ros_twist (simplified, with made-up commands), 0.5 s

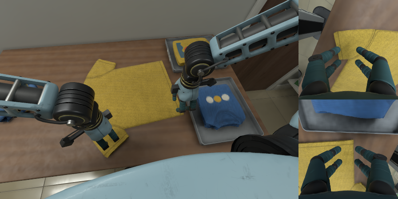R 326 -198 81, 0 -1 -100, -100 6 0, 32, tips 19 -24 131, 19 24 131, -19 24 131, -19 -24 131. L 277 97 80, 0 0 -100, 90 43 0, 36, tips 19 26 131, 19 -26 131, -19 -26 131, -19 26 131. Base. Head -14 60. Camera 118 -17 540, 48 -12 -87, -25 -97 0

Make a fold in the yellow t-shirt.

right_twist: {linear: {x: 0.004, y: 0.011, z: -0.055}, angular: {x: 0.00, y: 0.00, z: 0.08}}
right_gripper: {position: 0.032}
right_thumb: {thumb_x: 0.000, thumb_y: 0.000, thumb_z: 0.000}
right_index: {index_x: 0.000, index_y: 0.000, index_z: 0.000}
right_middle: {middle_x: 0.000, middle_y: 0.000, middle_z: 0.000}
right_ring: {ring_x: 0.000, ring_y: 0.000, ring_z: 0.000}
left_twist: {linear: {x: -0.032, y: 0.007, z: -0.054}, angular: {x: -0.01, y: -0.01, z: 0.16}}
left_gripper: {position: 0.036}
left_thumb: {thumb_x: 0.000, thumb_y: 0.000, thumb_z: 0.000}
left_index: {index_x: 0.000, index_y: 0.000, index_z: 0.000}
left_middle: {middle_x: 0.000, middle_y: 0.000, middle_z: 0.000}
left_ring: {ring_x: 0.000, ring_y: 0.000, ring_z: 0.000}
cmd_vel: {linear: {x: 0.000, y: 0.000}, angular: {z: 0.000}}
head: {pan: 0.00, tilt: 0.00}
